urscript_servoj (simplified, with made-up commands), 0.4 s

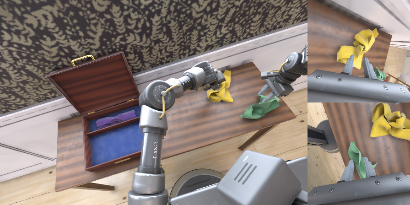R joints 128 63 -124 123 -70 22 65, 419 -364 141, 0 24 -97, 100 -9 -2, 30. L joints 105 -16 -116 67 -37 12 4, 578 -212 104, 21 -48 -85, -7 -88 47, 28. Torso joints 608. Base. Camera 128 145 883, 51 -1 -86, -26 -95 -15
right: servoj([2.2367, 1.1003, -2.1587, 2.1423, -1.2168, 0.3817, 1.1363])
right: rq_move(185)
left: servoj([1.8290, -0.2757, -2.0238, 1.1723, -0.6446, 0.2087, 0.0621])
left: rq_move(191)
set_torso([0.608])
set_base([0.000, 0.000, 0.0000])

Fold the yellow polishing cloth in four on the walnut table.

right: servoj([2.2370, 1.1000, -2.1583, 2.1433, -1.2167, 0.3817, 1.1374])
left: servoj([1.7693, -0.3407, -2.0617, 1.0303, -0.6270, 0.2495, 0.0194])
